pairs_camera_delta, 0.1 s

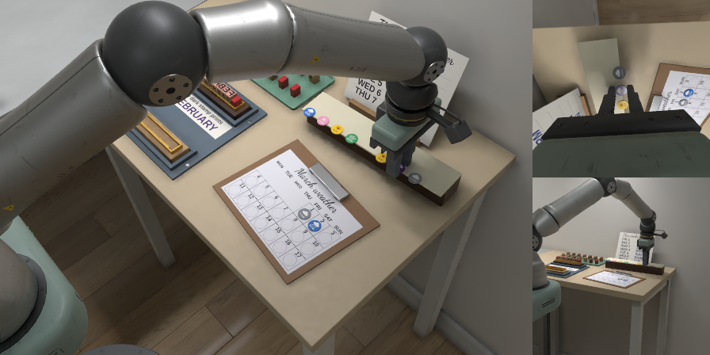R 218 -23 898, 9 61 79, -71 59 -38, 21. Camera 1548, -9 -61 -79

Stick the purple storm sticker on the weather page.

position x=+0 y=-3 z=-4 grip=-2
